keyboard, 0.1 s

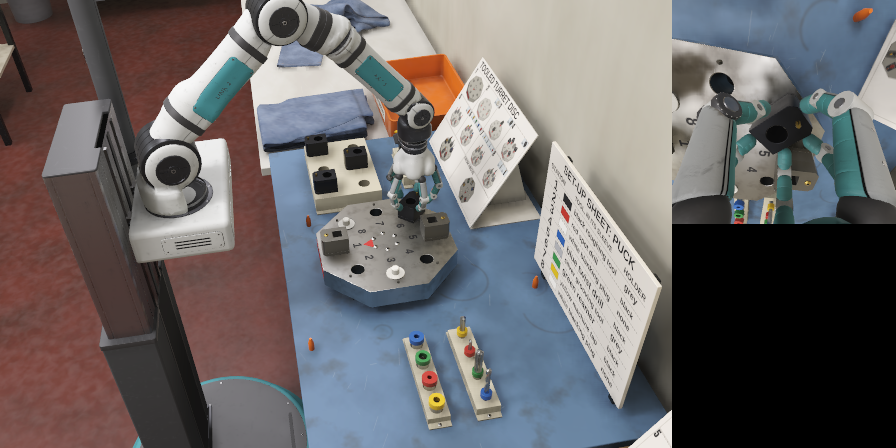R 123 1062 1360, 0 100 1, 81 1 -58, 53, tips 0 -37 147, 40 -13 146, 18 28 147, -19 27 146, -41 -14 146. Base. Camera 1192, -4 64 77, 100 6 0

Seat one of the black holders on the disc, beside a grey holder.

> a6 r9 w11 q3 z30 thumb 0 -1 0 index 1 0 0 middle 2 2 0 ring -1 2 1 little -1 0 0
